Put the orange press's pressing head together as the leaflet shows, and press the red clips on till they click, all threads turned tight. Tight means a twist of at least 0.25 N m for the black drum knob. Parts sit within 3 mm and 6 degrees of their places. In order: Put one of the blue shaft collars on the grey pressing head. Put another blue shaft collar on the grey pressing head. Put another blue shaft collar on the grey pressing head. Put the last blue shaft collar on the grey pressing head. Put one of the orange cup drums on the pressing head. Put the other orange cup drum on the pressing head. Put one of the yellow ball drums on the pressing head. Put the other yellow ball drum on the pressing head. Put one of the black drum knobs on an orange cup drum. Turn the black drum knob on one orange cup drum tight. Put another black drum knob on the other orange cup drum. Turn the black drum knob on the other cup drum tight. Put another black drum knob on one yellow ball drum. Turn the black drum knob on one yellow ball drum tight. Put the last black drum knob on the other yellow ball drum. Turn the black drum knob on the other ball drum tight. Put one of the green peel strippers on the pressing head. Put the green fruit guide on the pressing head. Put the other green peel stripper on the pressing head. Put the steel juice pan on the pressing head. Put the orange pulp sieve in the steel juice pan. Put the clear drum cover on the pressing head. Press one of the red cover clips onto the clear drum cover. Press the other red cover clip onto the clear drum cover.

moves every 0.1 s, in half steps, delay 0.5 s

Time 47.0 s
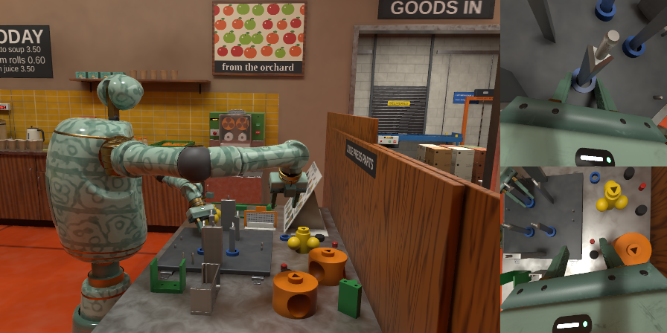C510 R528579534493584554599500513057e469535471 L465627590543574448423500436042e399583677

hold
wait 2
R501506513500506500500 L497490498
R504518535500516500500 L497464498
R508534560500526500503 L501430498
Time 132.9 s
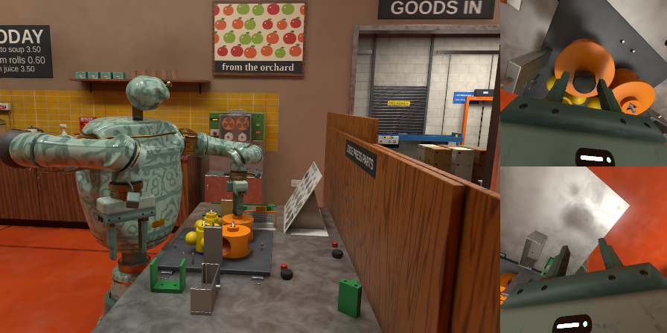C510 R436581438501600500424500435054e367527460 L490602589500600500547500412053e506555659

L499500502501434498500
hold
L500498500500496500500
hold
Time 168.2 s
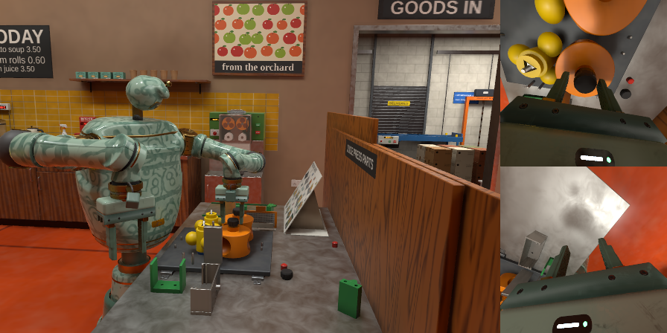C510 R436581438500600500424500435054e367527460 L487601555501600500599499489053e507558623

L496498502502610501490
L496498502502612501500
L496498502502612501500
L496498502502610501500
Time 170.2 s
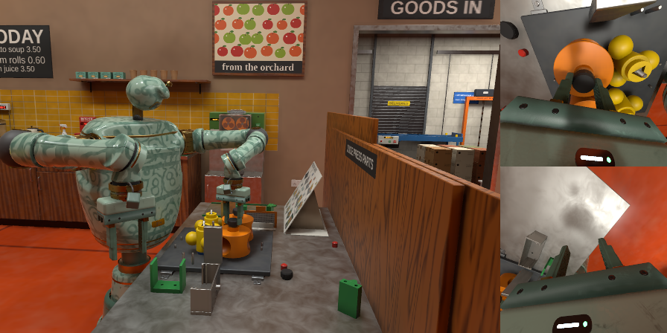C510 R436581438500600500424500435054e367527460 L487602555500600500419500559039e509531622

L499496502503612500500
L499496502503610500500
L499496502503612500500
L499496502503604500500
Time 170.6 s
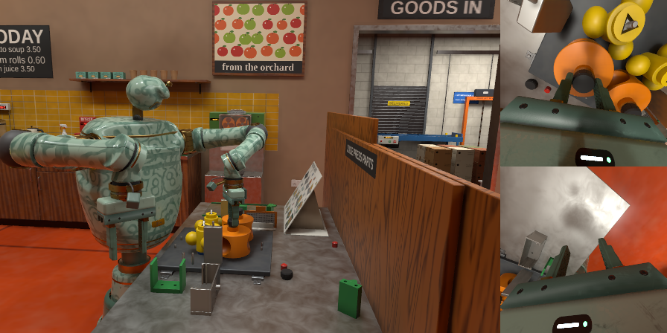C510 R436581438500600500424500435054e367527460 L487602555500600499487501599039e508527622

L499496502501566498500
L499496502501526498500
hold
hold
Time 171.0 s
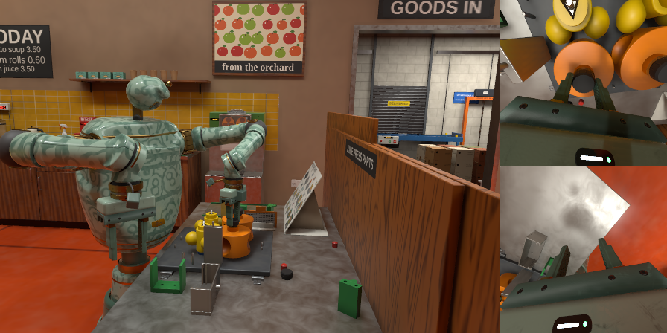C510 R436581438500600500424500435054e367527460 L487602555500600499563501578039e507524621

L499496502501454498514
L499496502501410498500
L499496502501390498500
L499500502500388500500
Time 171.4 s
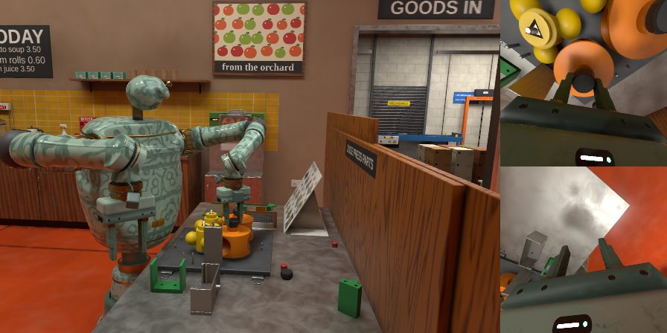C510 R436581438500600500424500435054e367527460 L487602554500600499588501547039e507523620

L500500500500388500500
L499500502500390500500
L499500502500390497500
L499500502498388499500e506524509
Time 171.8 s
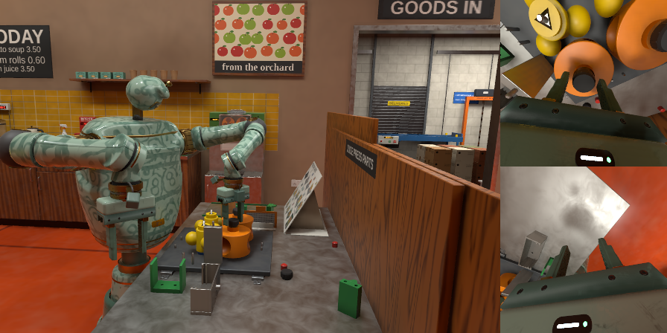C510 R436581438500600500424500435054e367527460 L487601555500600500562500579053e507524621

L499500502498388499500
L500500503500390500500
L499500502500390500500
L498500499498390499500
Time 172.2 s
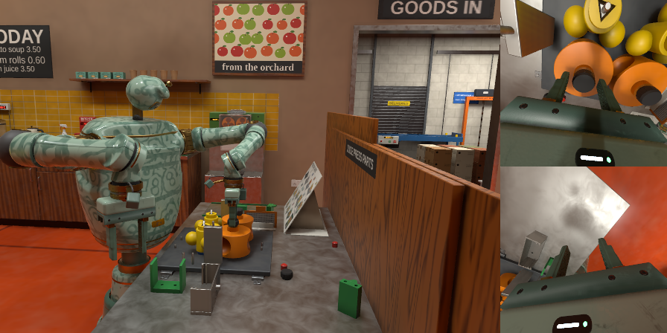C510 R436581438500600500424500435054e367527460 L487601555500600500486500599053e508528621

L497500500500388500500
L499498502500388500500
L500500500500388497500
L499500502500390497500
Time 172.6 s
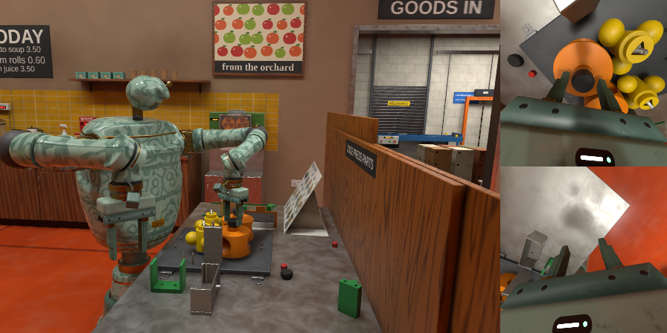C510 R436581438500600500424500435054e367527460 L487601555500600500418500558053e509533622

L499500502500390500500
L499500502500388500500
L500500500500388500500
L498500499500390497500
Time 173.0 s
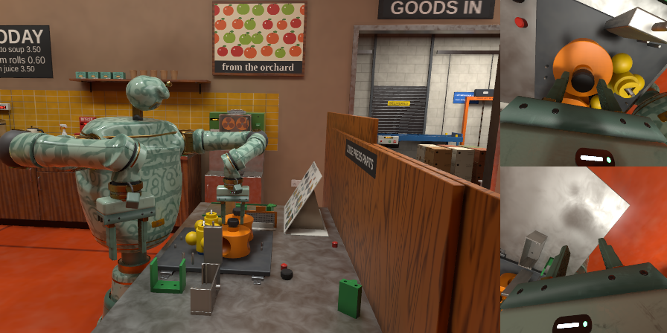C510 R436581438500600500424500435054e367527460 L487601555500600500402500480053e509537623

L497500500500390497500
L497498500500390500500
L499498502500388500500e496536502
L499500502501388498500
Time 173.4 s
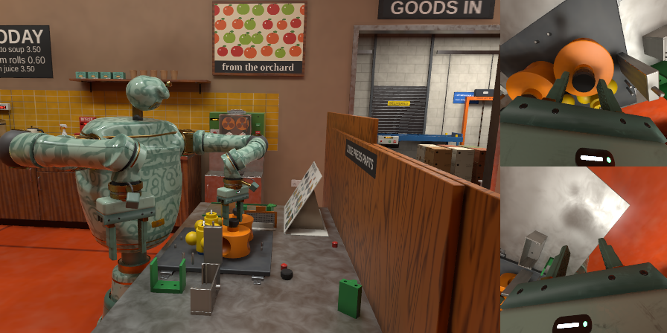C510 R436581438500600500424500435054e367527460 L487602555500600500447500415053e509542623

L497500500500390497500
L500500500500390497500
L499500502500390500500
L499500502500396500500
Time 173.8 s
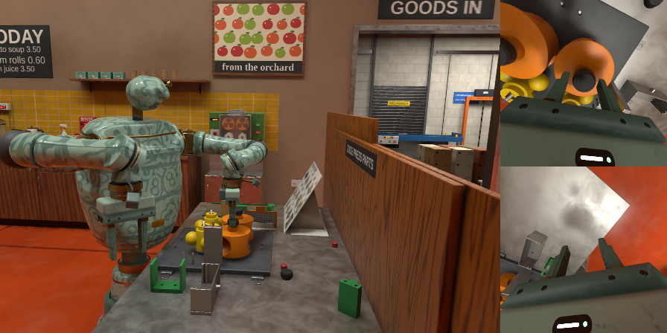C510 R436581438500600500424500435054e367527460 L487601555500600500524500403053e509549624

L499500502500434500500
L500500500500476500500
L498500499500496500500
hold
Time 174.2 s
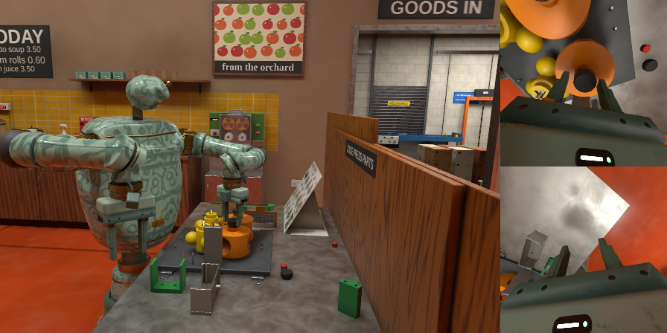C510 R436581438500600500424500435054e367527460 L487601555501600500587499451053e508555623

L499498502
L499498502500508500460
L499498502500546500460
L499500502500586500460
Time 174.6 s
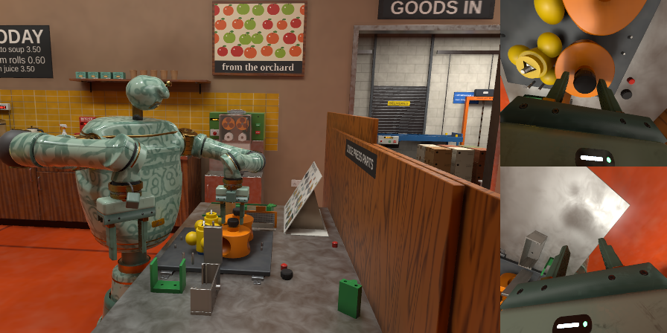C510 R436581438500600500424500435054e367527460 L487602555500600500599500489053e507558623

L496500502502608501490
L496500502502614501490
L496498502500614503490
L496498502500612503500
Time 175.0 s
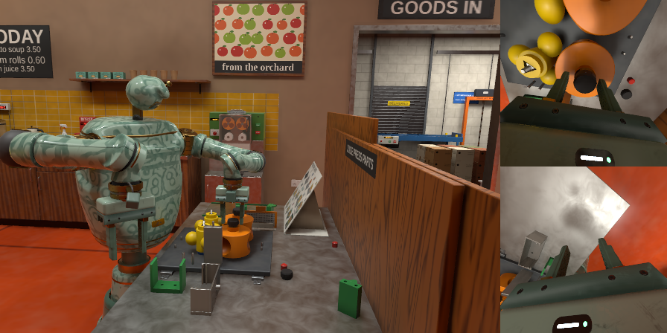C510 R436581438500600500424500435054e367527460 L487601554500600500599500484039e507556623

L496498502502612501500
L496498502502612501500
L496498502502614501500
L497498500502612501500
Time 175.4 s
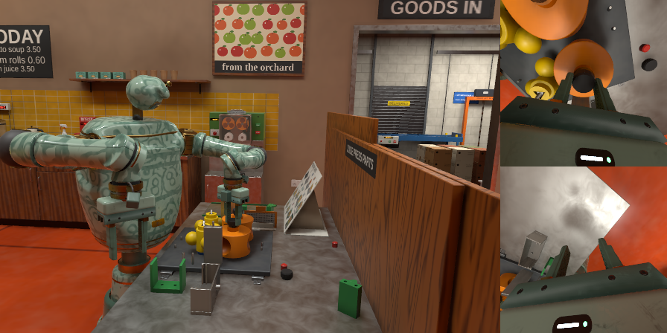C510 R436581438500600500424500435054e367527460 L487602554501600499560499420039e509550624

L497498500503612500500
L497498500503612500500
L499498502503612500500
L499498502503612500500
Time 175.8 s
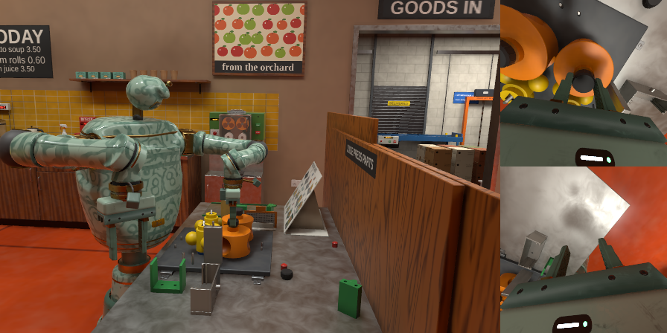C510 R436581438500600500424500435054e367527460 L487602555500600499483499401039e509544624

L499498502503612500500
L497498500500612500500
L497498500500610500500
L497498500500612500500
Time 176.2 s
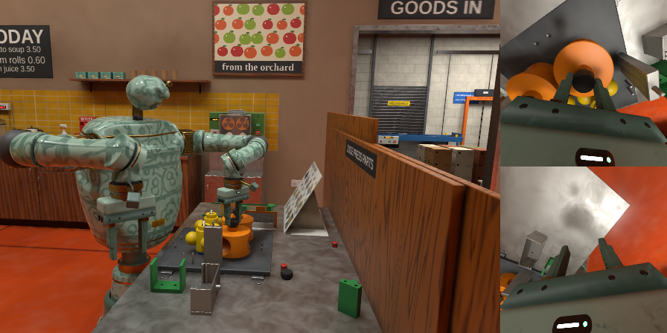C510 R436581438500600500424500435054e367527460 L487602555500600499417499445039e509538623

L497498500500612500500
L499498502502612501500
L499498502502610501500
L499498502502610501500
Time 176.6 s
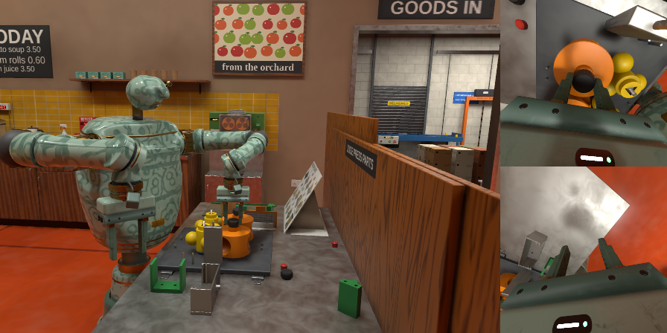C510 R436581438500600500424500435054e367527460 L487602555500600500403500523039e509533622

L499496502502612501500
L499496502502612501500
L499496502503612500500
L499496502503612500500
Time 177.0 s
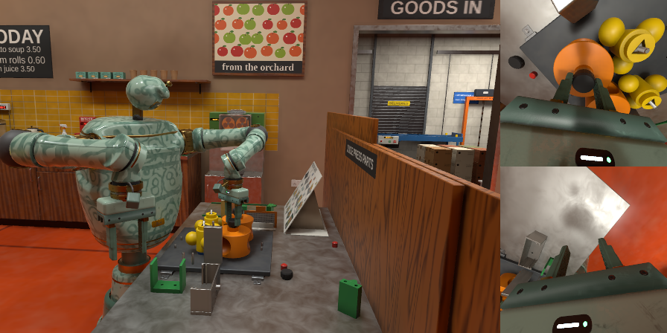C510 R436581438500600500424500435054e367527460 L487602555500600499450501586039e508529622

L499496502503612500500
L499496502503604500500
L499496502501566498500
L499496502501526498500
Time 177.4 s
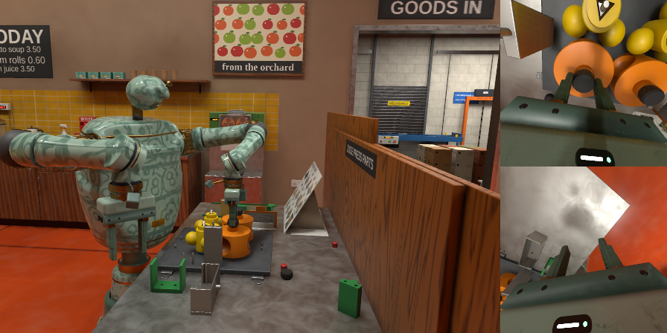C510 R436581438500600500424500435054e367527460 L487602555500600499528501596039e508525621

hold
hold
L499496502501456498514
L499496502501412498500
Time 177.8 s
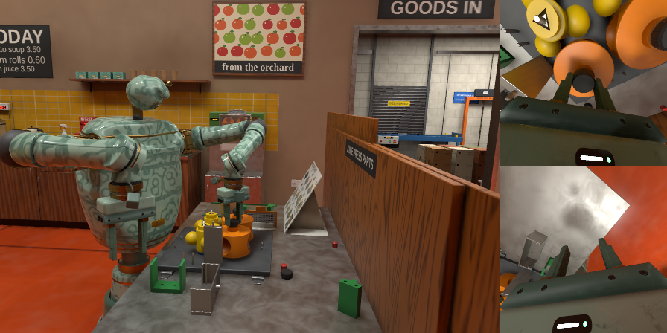C510 R436581438500600500424500435054e367527460 L487602555500600499586501551039e507523620

L499498502501394498500
L499500502500392500500
L500500500498392499500
L499500502498394499500
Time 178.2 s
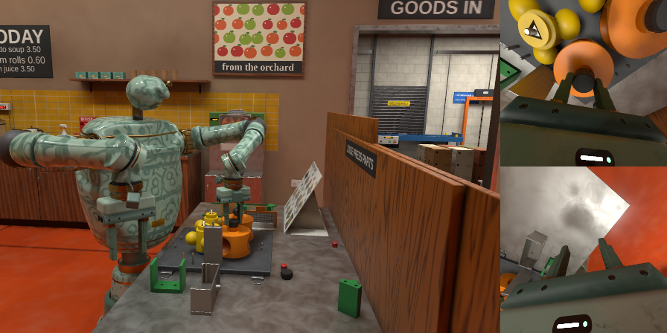C510 R436581438500600500424500435054e367527460 L487602555500600499587501549039e507523620

L499500502500394500500
L499500502500394500500
L500500500500392500500e505526506
L499500502498392499500
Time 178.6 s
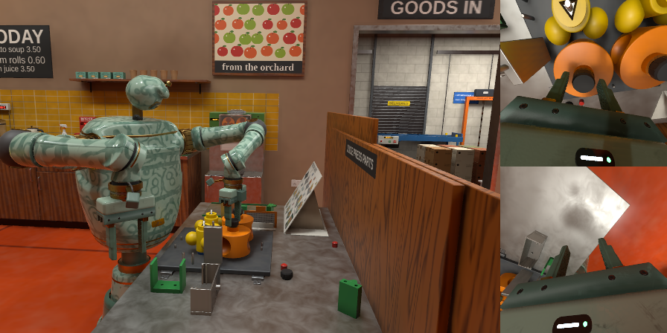C510 R436581438500600500424500435054e367527460 L487602555500600500529500596053e508526621

L499500502500392497500
L499498502501394498500
L497500500500394500500
L500500500498394499500
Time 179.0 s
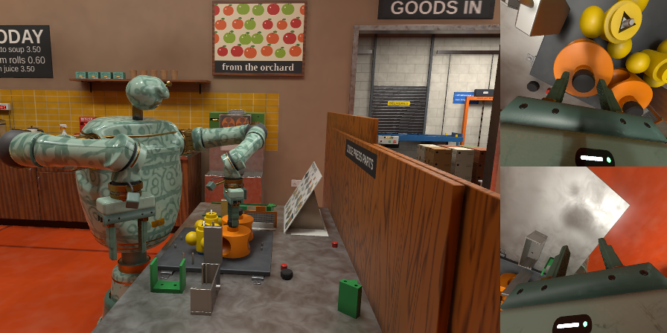C510 R436581438500600500424500435054e367527460 L487602555500600500454500589053e508530622

L499500502498394499500
L500498500498394499500
L497500500500392500500
L499500502500392500500
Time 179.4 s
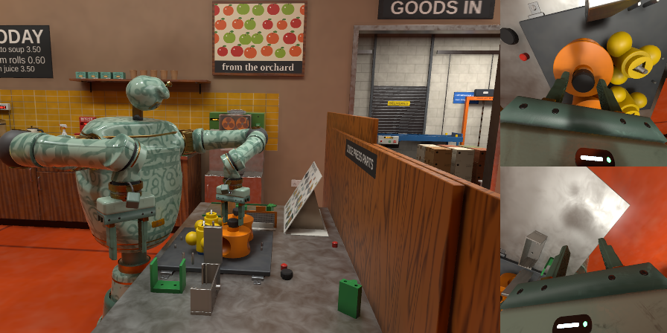C510 R436581438501600500424500435054e367527460 L487602555500600500405500530053e509534622

L499500502501394498500
L500500500500394497500
L498500499498392499500
L497500500500394500500
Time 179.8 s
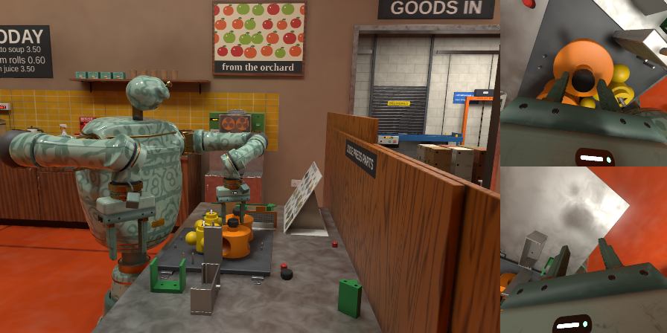C510 R436581438500600500424500435054e367527460 L487602555500600500411500455053e509539623

L499500502500394500500
L499498502501400498500
L499500502501436498500
L497500500500476500500
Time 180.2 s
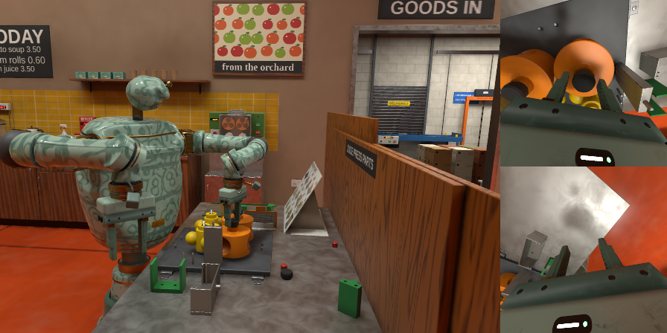C510 R436581438500600500424500435054e367527460 L487602555500600500469500405053e509544624

hold
hold
hold
hold
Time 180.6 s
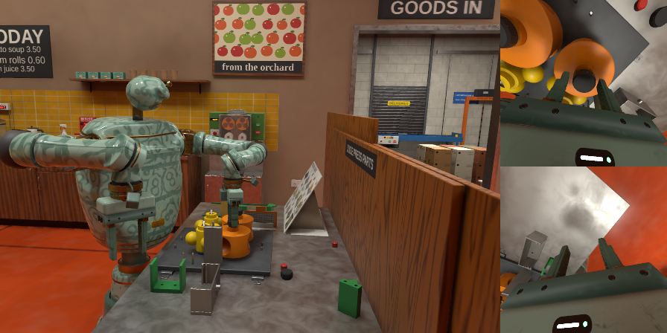C510 R436581438500600500424500435054e367527460 L487602555500600500540500408053e509549623

L500500500
L500502500
hold
L500500500
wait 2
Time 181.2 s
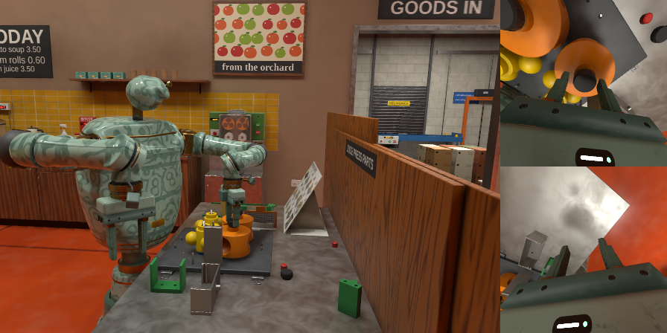C510 R436581438500600500424500435054e367527460 L487602555500600500544500410053e509549623

L499498502500542500460
L499498502500582500460
L500498500500602500460
L500500500500604500490
L500500500500604500490
L500500500502602501490
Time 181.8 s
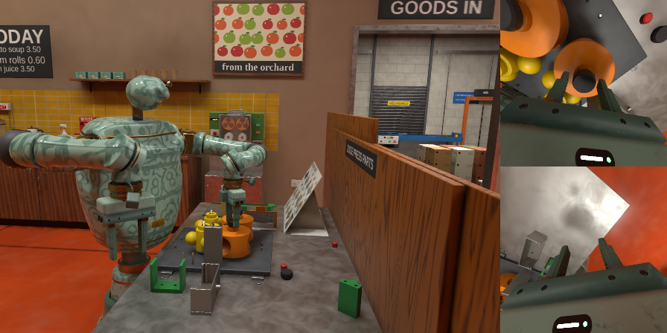C510 R436581438500600500424500435054e367527460 L487602554500600500541500409053e509548623

L500498500502602501500
L501498498502604501500
L501498498500604500500
L500498497500602500500
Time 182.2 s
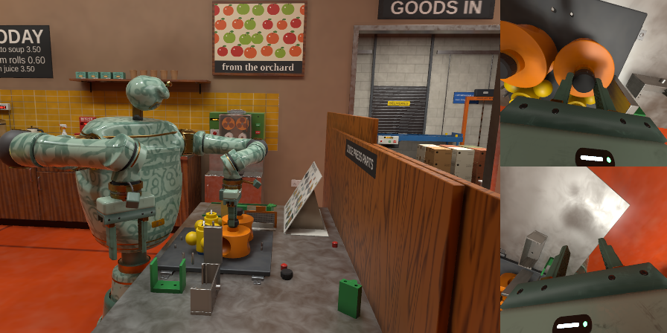C510 R436581439500600500424500435054e367527460 L487602555500600500470500405038e509543623

L500498497500602500500
L500498497500604500500
L500498497500604500500
L498498496502604501500
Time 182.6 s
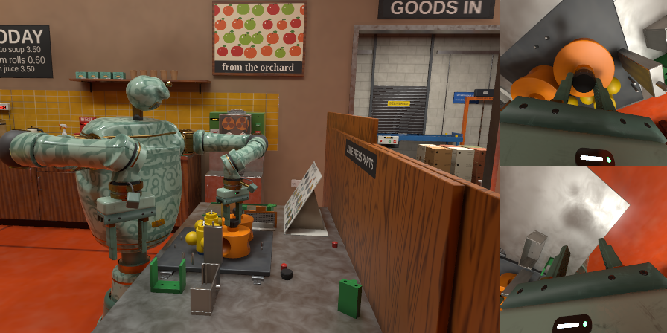C510 R436581439500600500424500435054e367527460 L487602555500600500413500451038e509538623

L497498498502604501500
L497498498500604503500
L497498498500604503500
L497498498502596501500
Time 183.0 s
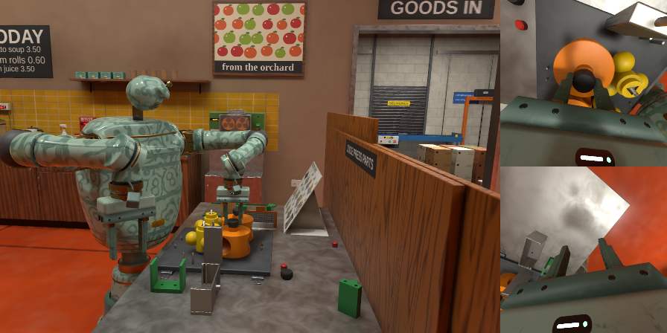C510 R436581439500600500424500435054e367527460 L487602555501600500403501523038e509533622

L497498500500564500500
L500498500500528500500
hold
hold
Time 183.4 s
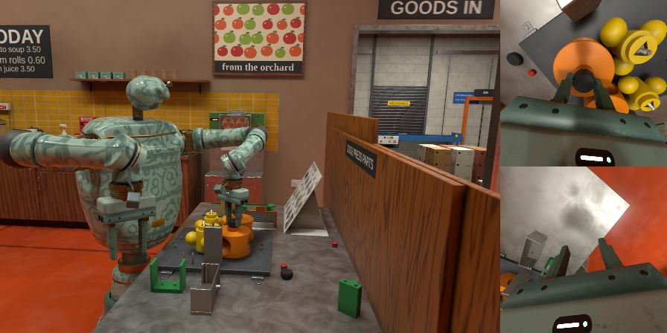C510 R436581438500600500424500435054e367527460 L487602555500600500444500583038e508529621

L500498500500504500515
hold
hold
hold
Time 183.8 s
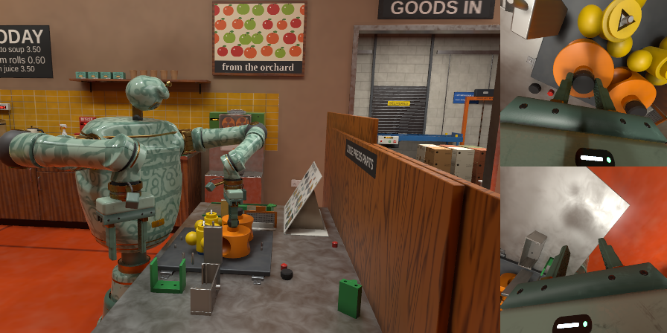C510 R436581438500600500424500435054e367527460 L487602555500600500477500597038e508528621

L499494502
L499472502500496500500
L499448502500486500500
L502440504500464500500
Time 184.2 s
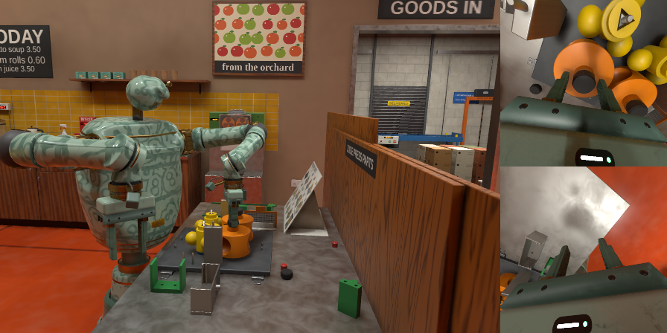C510 R436581438500600500424500435054e367527460 L487602554500600500478500598053e508528621

L506448509500444500503
L516468522500434500500
L524484535500432500500
L530496544500432500500
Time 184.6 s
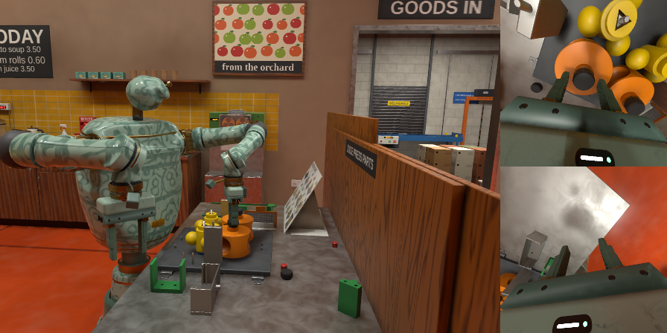C510 R436581438500600500424500435054e367527460 L487597555500600500474500597053e508525622

L533498546500432500500
L533500546500432500500
L533500546500434500503
L533500546500434500500
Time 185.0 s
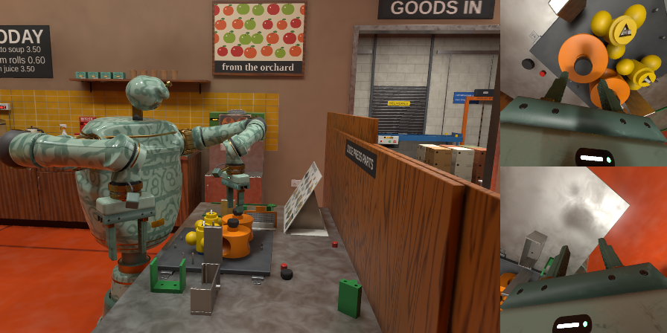C510 R436581438500600500424500435054e367527460 L490590559500600500435500576056e508522628

L533498546501432498500
L533498546501432498500
L532500545500434500500
L533500546500434500500
